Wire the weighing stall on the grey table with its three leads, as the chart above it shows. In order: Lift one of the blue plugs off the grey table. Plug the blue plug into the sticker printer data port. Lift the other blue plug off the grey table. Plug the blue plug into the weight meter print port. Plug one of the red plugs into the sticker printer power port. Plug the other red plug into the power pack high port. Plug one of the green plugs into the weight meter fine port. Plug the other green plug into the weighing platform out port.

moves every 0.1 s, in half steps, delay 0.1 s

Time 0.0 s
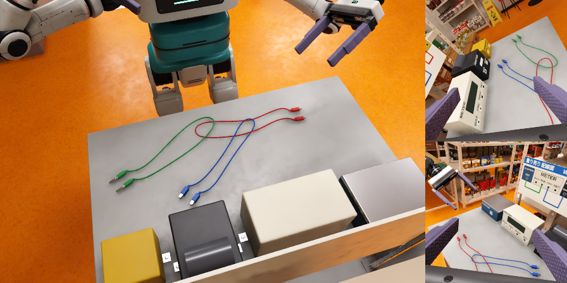C556 R465597423581540457451504413128e367620417 L559638413430546446464542583128e596666494

hold
B505500494
B516500479
L498502496 B528499462
B534498454
B531499459
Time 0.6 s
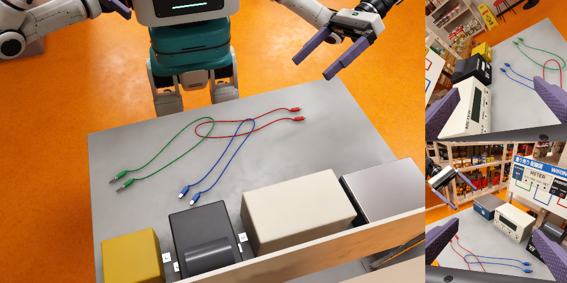C556 R460597415577540451444504417128e363620417 L553638398426546452470542586128e597666480

B519500474
hold
L502498506
L502498504
hold
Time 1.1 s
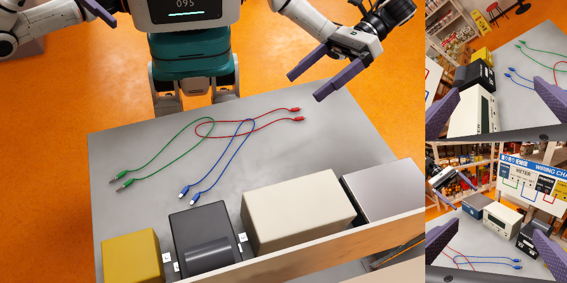C556 R456597410574540446439504421128e358620417 L548638386423546457476542587128e596666461

hold
hold
R506512489506506500500
R511524474515514500500
R515534462522518500500
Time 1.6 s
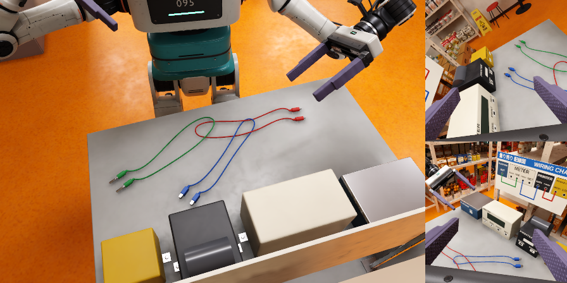C556 R457599408572542445437507423128e358620417 L548638386423546456476542587128e596666461

R517540456524522501500
R518544454526524500500
R520544455526526500500
R520544455526526500500
R518546454526524500500
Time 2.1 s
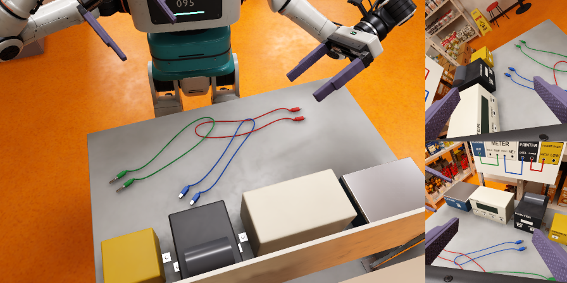C556 R462610396559556442422524443128e365617411 L548638386423546456476542587128e596666461

R518550454526524500500
R519554456526524500500
R521558457526524500500
R519562458526524500492
R519568458526524500500
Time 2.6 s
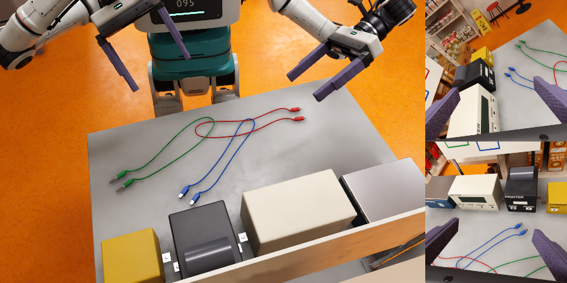C556 R467625383546571447411535470128e374618404 L548638386423546456476542587128e596666461

R519572458523524499478
R519576458523526499500
R519580458526526500485
R519586458526524500500
R520590459526524500487
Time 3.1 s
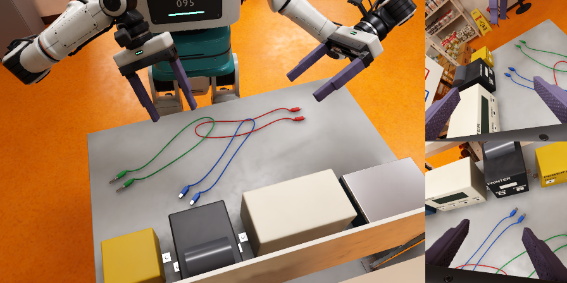C556 R473646371534584457408538501092e383625399 L548638386423546456476542587128e596666461

R520594459523524499500
R521594461523522499487
R519594462523522499500
R519594462523522499484
R521594461523522499500
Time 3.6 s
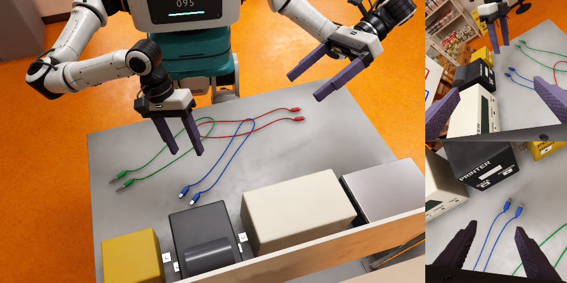C556 R478672360526592472411534530056e392636397 L548638386423546456476542587128e596666461

R520592464523522499494
R517588467520520501500
R515582472515516500500
R508568484508510499500
R504552494
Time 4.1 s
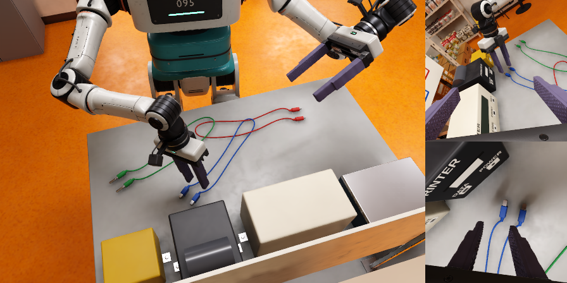C556 R483697352521597486418525552044e403645396 L548638386423546456476542587128e596666461

R502526499
R500508500
hold
hold
R490500487500500500489
R482502471500502500473
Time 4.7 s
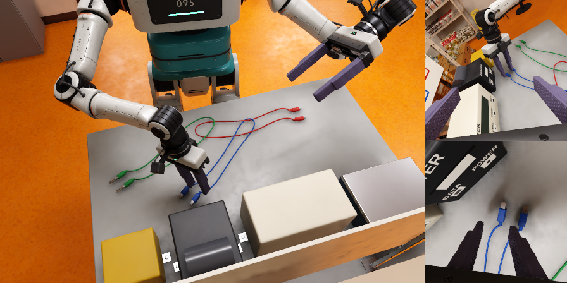C556 R483702351522597486419526552044e404648397 L548638386423546456476542587128e596666461

R473508459
R470518458500502500500
R479528470
R489534485
R496526495
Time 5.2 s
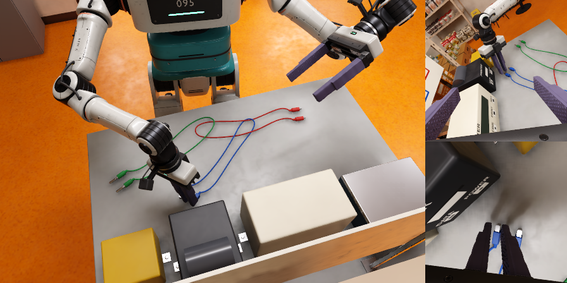C556 R477706342522597486419526553017e403648397 L548638386423546456476542587128e596666461

R499516498
hold
R500504500
R500502500500500500483
hold
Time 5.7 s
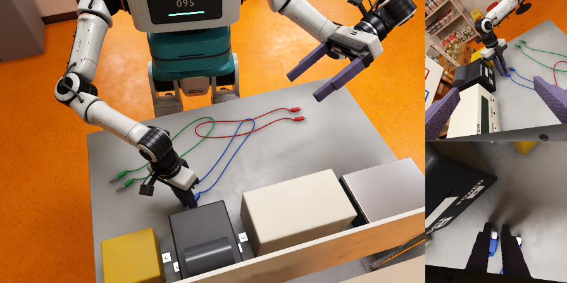C556 R477710342521597486419526553017e403650398 L548638386423546457476542587128e596666461

hold
hold
hold
hold
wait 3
L493496499498502501500
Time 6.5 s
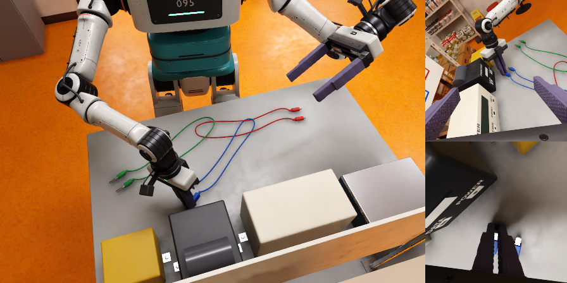C556 R476710342521597486419526553007e403650398 L548638386423546457476542587128e596666461

L483490496496504502500
L471486492493506505500e500498494
L459478491490508506500e500496494
L449472493489512509500e497496488
L439466493485514511500e495496483
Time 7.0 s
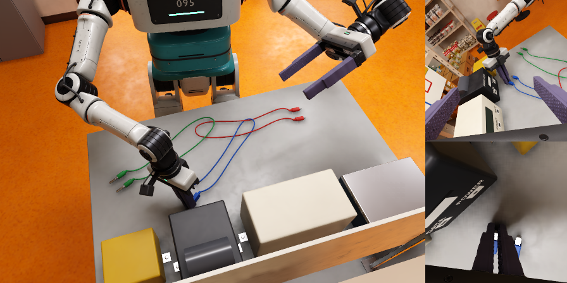C556 R477710342521597486419526553007e403650398 L541634385419541458479546586128e596666459

L428460493484516513500e495496478
L420454494483518516500e495492476
L413450499482518518500e492492475
L407446506482520520500e495490476
L403442511484520524500e493488473
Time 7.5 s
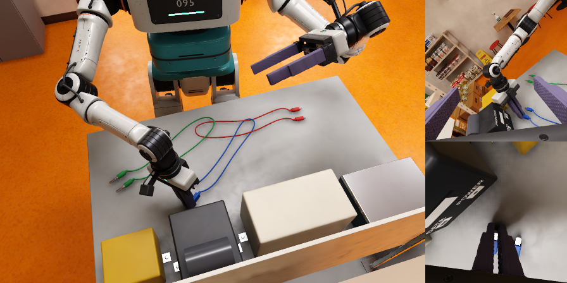C556 R476710342521597486419526553007e403650398 L519622383408523468486557581128e595663453

L400440515485520526500e492486469
L398440520487520527500e491484467
L400440524490518528500e489482468
L402444525492514527500e489478468
L407450525496512528500e489476468
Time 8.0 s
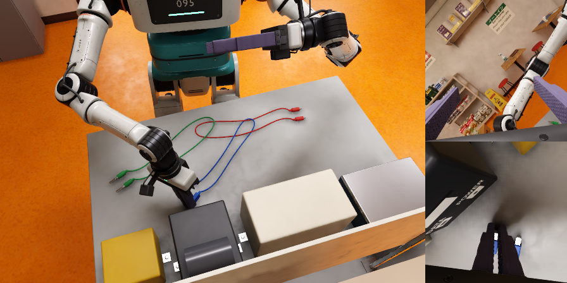C556 R477710341521597486419526553007e403650398 L491606388401498484486564576128e592659444

L412458523500510526500e489476468
L417468519504506524500e490470470
L421480513507502523500e491468471
L425490507512498519500e490464470
L433498499519496516500e490460470
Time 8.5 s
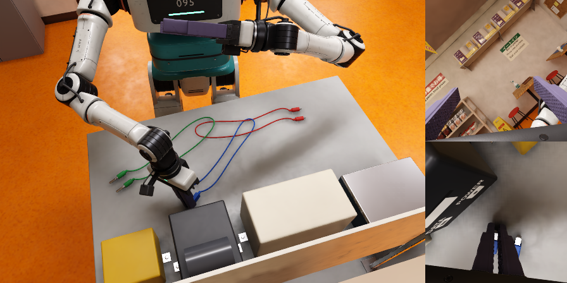C556 R476710342521597486419526553007e403650398 L467597393403476490477557579128e590651435

L442504491528492515500e489458472
L452510478538486513500
L462518470549484510500e490444476
L474528463557482507500e492442480
L483542459559480502500e491446482
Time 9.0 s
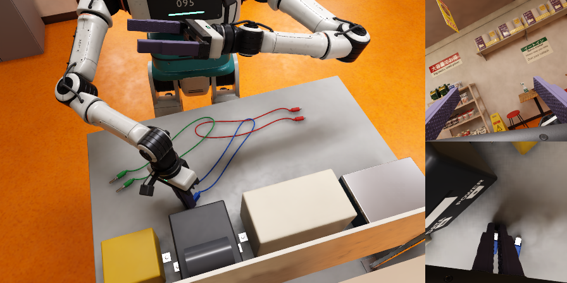C556 R476710342521597486419526553007e403650398 L454600388409471470463524590128e586639427

L492554460559480497500e495446487
L501566465558480494500e492448490
L508574471555478491500
L513582479551476488500
L520586485546476486500
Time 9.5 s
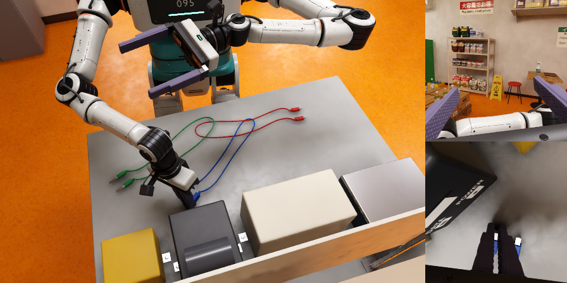C556 R477710342521597486419526553007e403650398 L453617379418499443445478580128e584626424

L527586493543478483500
L533582497537478480500
L538578502533478480500
L537572506529480482500
L537562511526484483500e494470502
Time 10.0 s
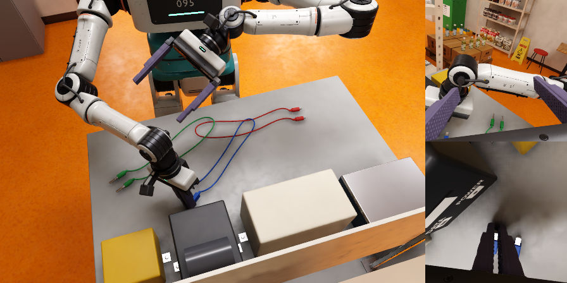C556 R476710342521597486419526553007e403650398 L463642378436536433424463553128e582615423

L534552510522486485500e494470502
L532540509516488487500
L525532509513490488500
L517522506508492493500
L508512503505496496500
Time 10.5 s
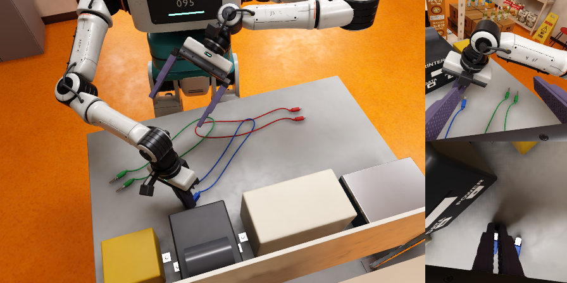C556 R476710342521597486419526553007e403650398 L470652380447552433415465540128e581611423

hold
L502500499
hold
hold
R500476500
R498454501499500498500
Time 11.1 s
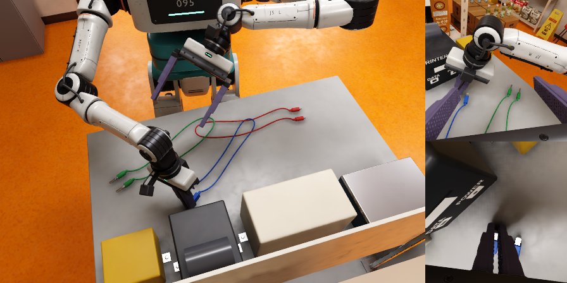C556 R477708342522597486419526553007e403649398 L471653381448553433414466538128e581610423

R490442506494498490500
R481442512489496479500
R476454514487496473500
R476468514486494471500
R476476514485494469500
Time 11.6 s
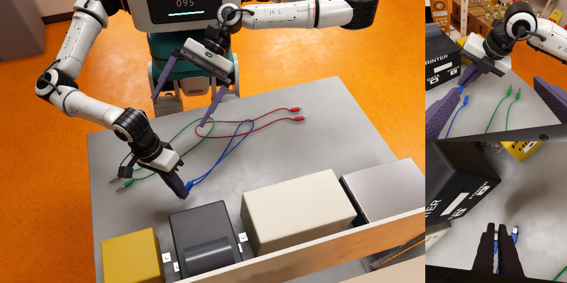C556 R472695344540589477425546547007e385650403 L471653381448553433414465538128e581610423

R474478515485494469500
R473476518483494470500
R473476518483494470500 L499502498500500500483
R472476516486494471500 L493514492
R474476515486494471500 L487528484499500498460
